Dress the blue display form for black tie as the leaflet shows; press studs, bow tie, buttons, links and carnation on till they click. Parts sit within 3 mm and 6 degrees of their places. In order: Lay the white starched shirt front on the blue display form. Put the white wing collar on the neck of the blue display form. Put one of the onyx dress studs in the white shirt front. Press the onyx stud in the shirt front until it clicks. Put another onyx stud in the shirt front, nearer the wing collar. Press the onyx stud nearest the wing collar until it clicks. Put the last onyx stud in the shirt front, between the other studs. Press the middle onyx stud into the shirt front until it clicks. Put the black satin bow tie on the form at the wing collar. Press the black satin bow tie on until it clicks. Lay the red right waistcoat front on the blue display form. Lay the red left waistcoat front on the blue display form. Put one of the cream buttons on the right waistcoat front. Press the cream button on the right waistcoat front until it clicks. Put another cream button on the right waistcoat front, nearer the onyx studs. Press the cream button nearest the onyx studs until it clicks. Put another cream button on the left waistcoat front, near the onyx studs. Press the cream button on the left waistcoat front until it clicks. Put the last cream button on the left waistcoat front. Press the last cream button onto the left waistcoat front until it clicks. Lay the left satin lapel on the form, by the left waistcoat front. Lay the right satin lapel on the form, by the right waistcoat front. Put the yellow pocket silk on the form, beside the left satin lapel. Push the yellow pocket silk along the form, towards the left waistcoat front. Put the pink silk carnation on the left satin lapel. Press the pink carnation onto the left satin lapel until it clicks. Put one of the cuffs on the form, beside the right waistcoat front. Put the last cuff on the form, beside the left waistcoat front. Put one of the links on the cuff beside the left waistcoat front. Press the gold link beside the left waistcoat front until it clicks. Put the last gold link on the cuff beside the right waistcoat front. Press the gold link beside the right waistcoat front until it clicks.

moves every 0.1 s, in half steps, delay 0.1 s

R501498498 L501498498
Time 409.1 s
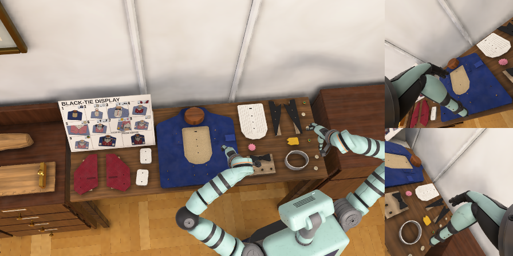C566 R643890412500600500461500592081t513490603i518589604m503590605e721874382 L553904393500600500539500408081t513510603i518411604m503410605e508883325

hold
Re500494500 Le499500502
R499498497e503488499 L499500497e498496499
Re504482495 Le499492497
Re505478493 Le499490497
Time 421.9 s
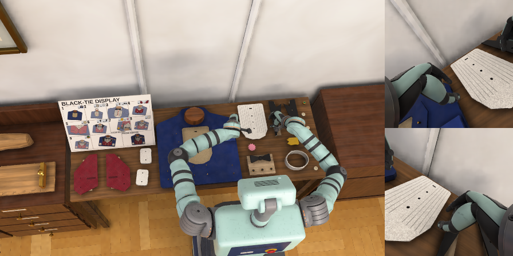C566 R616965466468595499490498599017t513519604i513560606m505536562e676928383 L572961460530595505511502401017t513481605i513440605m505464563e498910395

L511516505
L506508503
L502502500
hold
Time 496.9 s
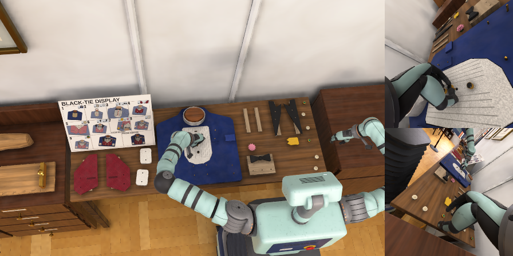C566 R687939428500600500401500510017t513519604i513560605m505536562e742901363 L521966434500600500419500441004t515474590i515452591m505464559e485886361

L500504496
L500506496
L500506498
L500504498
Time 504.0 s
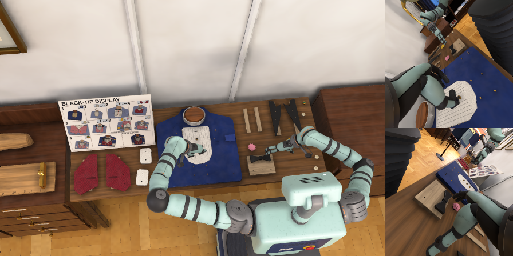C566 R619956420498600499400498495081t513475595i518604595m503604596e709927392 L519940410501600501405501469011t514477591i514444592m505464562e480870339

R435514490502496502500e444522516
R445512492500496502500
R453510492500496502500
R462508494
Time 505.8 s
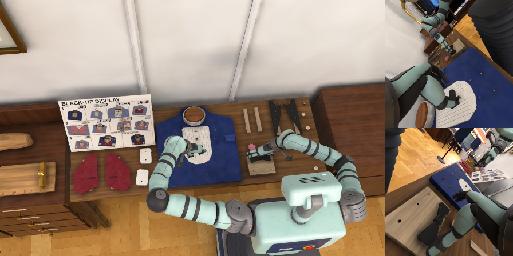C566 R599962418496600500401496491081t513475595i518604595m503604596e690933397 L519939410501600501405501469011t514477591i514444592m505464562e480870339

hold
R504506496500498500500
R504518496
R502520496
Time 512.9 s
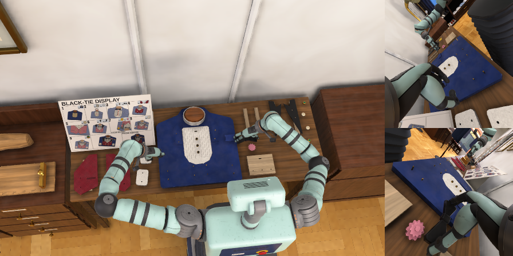C566 R577957438496600499401496490081t512478596i518589604m504589605e652924392 L467939405501600501405501469011t514477591i514444592m505464562e428870334

B499570500
B499570500
L502496496 B500569501
B500567501
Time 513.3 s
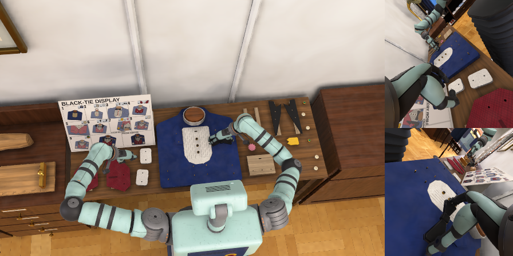C566 R549957435496600499401496489081t513478597i518590604m504589605e621924389 L440940402501600501405501469011t514477591i514444592m505464562e398870330

B500564500
B500560500
B500555501
B500550501
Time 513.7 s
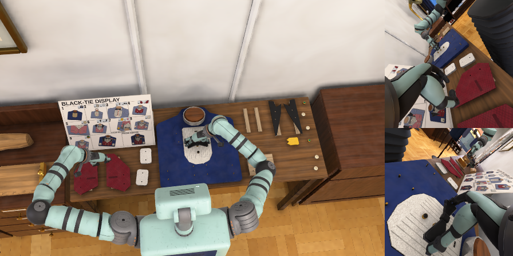C566 R516957431496600499401496489081t514478597i518590604m504589605e593924386 L407940399501600501405501469011t514477591i514444592m505464562e369870327

B500545500
Rt499503501i499493502m500497501 B500539500
B500532500
B500524500
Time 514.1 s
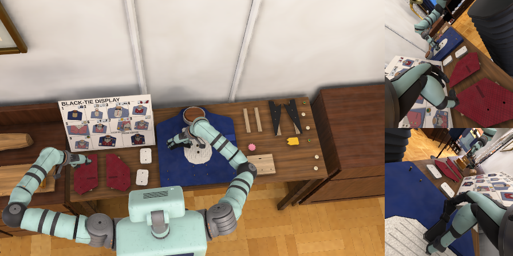C566 R496957429496600499401496489081t514479597i518590604m504590605e573924384 L387939396501600501405501469011t514477591i514444592m505464562e349870325

B500517500
B500509500
hold
hold
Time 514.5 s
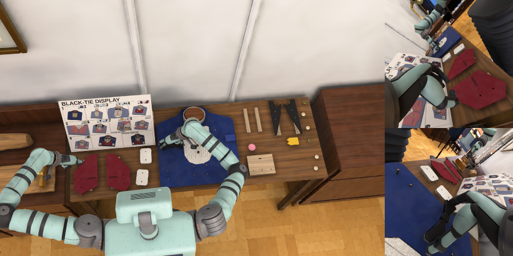C566 R488957428496600499401496489081t514478597i518589604m503589605e565924383 L379940395501600501405501469011t514477591i514444592m505464562e341870324

hold
hold
hold
R509498505
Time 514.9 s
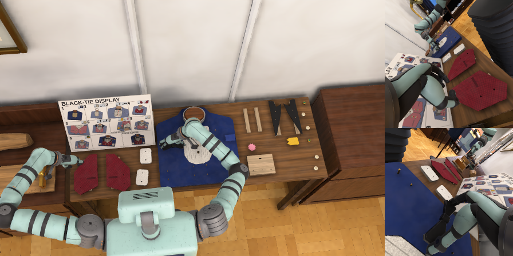C566 R489957428496600499401496489081t513478596i518589604m503589606e565923383 L380939395501600501405501469011t514477591i514444592m505464562e341870324

R522500515
R533502524
R542504531
R550506538
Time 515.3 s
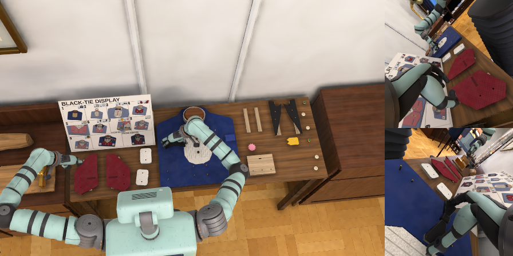C566 R493957432496600499401496489081t513477596i518589604m503589606e565923383 L379939395501600501405501469011t514477591i514444592m505464562e341870324

R557506545t499505502i500495502
R559506547
R555506545
R549506540
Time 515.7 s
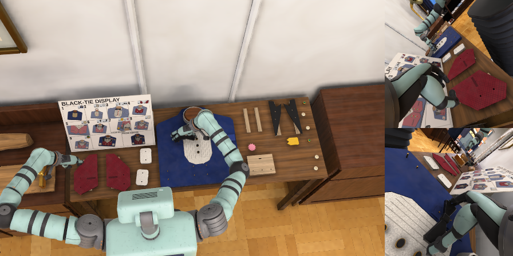C566 R505959442495600499401495489081t513478596i518589604m503589606e565921385 L380939395501600501405501469011t514477591i514444592m505464562e341870324

R544504536
R539502529
R533502524
R526500517
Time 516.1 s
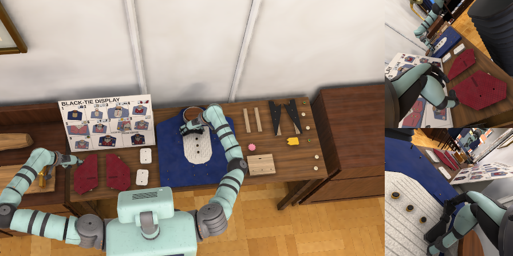C566 R514961450495600499401495489081t513478596i518590604m503589606e563918387 L380939395501600501405501469011t514477591i514444592m505464562e341870324

R517500512
R509498507
R506498501
R504498499500502498500
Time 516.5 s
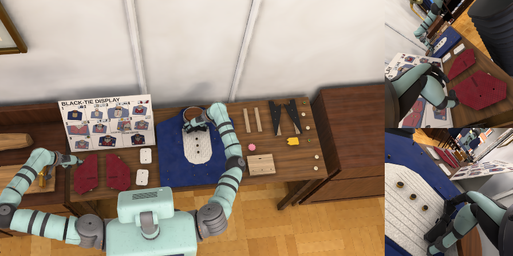C566 R518962454496600499401495489081t513478596i518590604m503589606e561917389 L380939395501600501405501469011t514477591i514444592m505464562e341870324

hold
R500496498t501505503
hold
hold
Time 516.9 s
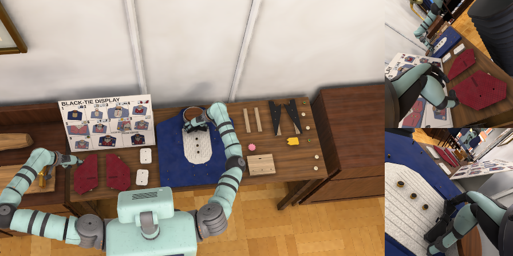C566 R519962454496600499401496490081t513478596i518590604m503589606e561916389 L380939395501600501405501469011t514477591i514444592m505464562e341870324

hold
hold
R500496496
R499496496
hold
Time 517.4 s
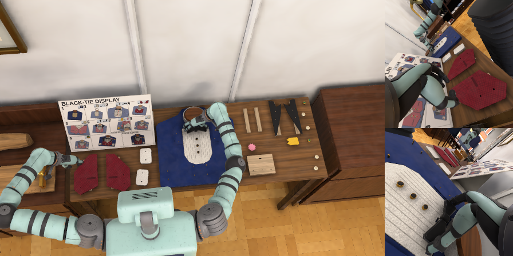C566 R519962454496600499401496490081t514479597i518590604m503589605e561917389 L380939395501600501405501469011t514477591i514444592m505464562e341870324

hold
hold
Rt498504502
hold
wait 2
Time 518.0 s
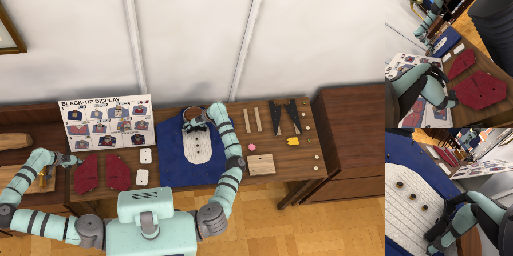C566 R518962454496600499401496490081t513478597i518590604m503589605e561917389 L380939395501600501405501469011t514477591i514444592m505464562e341870324

hold
R500500496496500503500
R500504496492500503500
R500504496494500501500
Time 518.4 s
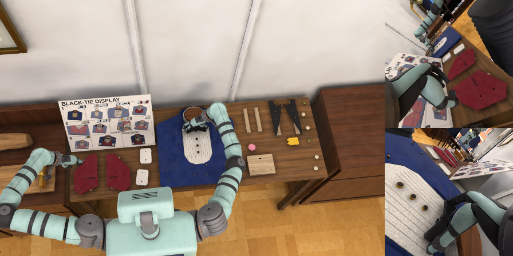C566 R518962453495600498401495490081t513479598i518591604m503590605e560917389 L380939395501600501405501469011t514477591i514444592m505464562e341870324

R500506498
R500506498t500502500i499492502m500495500
R500504496
R502504496
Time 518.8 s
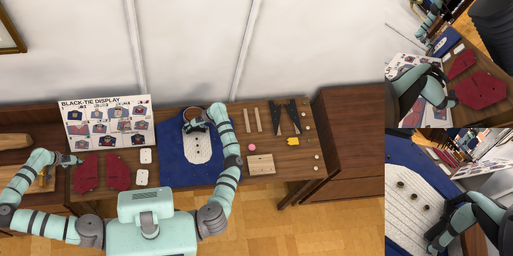C566 R518964453495600495401494490081t513480598i518591604m503590605e558917390 L380939395501600501405501469011t514477591i514444592m505464562e341870324

R502504498
R500504498
R500502498t497502501
hold
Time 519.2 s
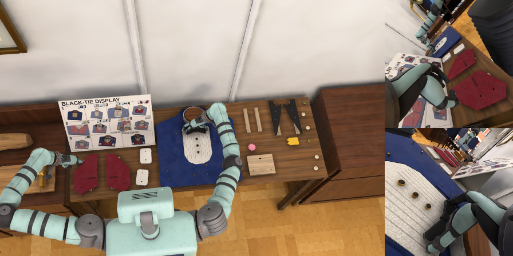C566 R518965453495600495401494490081t515479598i517590604m503590605e558917390 L380939395501600501405501469011t514477591i514444592m505464562e341870324

hold
hold
hold
hold
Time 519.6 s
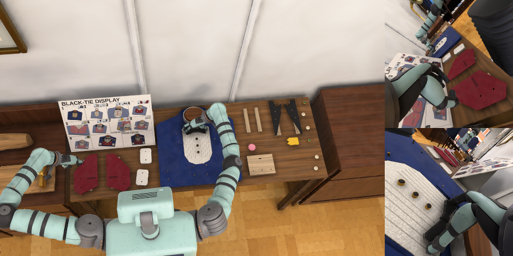C566 R518966453495600495401494490081t513479598i517590604m503590605e558917390 L380939395501600501405501469011t514477591i514444592m505464562e341870324

R500500498t500501500i500497501m500498500
R500502498t501500500i500501500m500499500
Rt500499499m500501500
R500498496t499498499i500502500m500502500
R500494496t497498498i500502499m500503499
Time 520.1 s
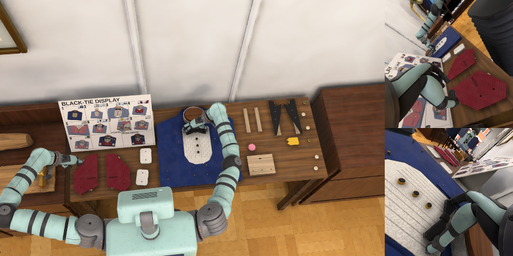C566 R518967453495600495401495490081t515479598i517591603m503590605e557918390 L380939395501600501405501469011t514477591i514444592m505464562e341870324

R502490496t499497497i500503498m500503498
R502484496t499493493i500512492m500512492
R500482498m500512492
R500486498t500498498
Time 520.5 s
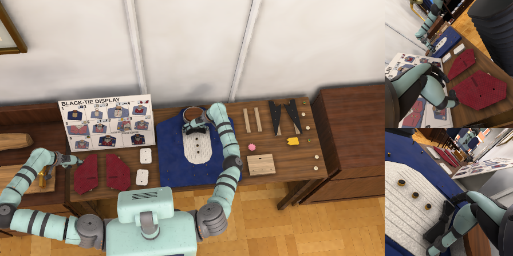C566 R518965453495600495401495490081t513474594i518595601m503595602e558917390 L380939395501600501405501469011t514477591i514444592m505464562e341870324

R500488498t500503502
Rt500503503
hold
R502496496t500502502
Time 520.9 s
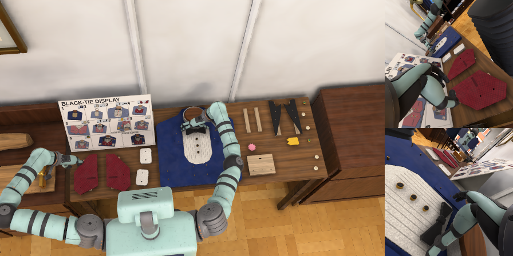C566 R518963453495600495401495490081t513474593i518604595m503605596e559916390 L380939395501600501405501469011t514477591i514444592m505464562e341870324

Rt500501501
hold
hold
R468498496
R438498494
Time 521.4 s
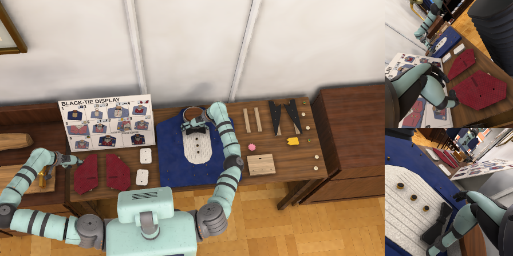C566 R518963453495600495401495490081t513475595i518604595m503605596e559916390 L380939395501600501405501469011t514477591i514444592m505464562e341870324

R433498492
R440502493
R466506494
R491508495
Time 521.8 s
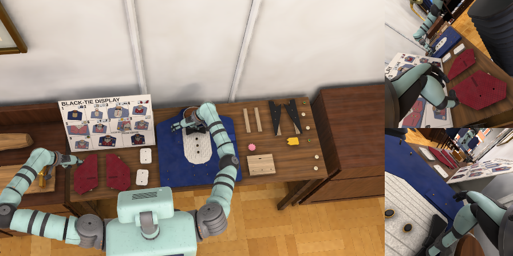C566 R504964452495600495401495490081t513475595i518604595m503605596e553918391 L379939395501600501405501469011t514477591i514444592m505464562e341870324

R500512496
R502514498
R504518498
R504522499t500502501
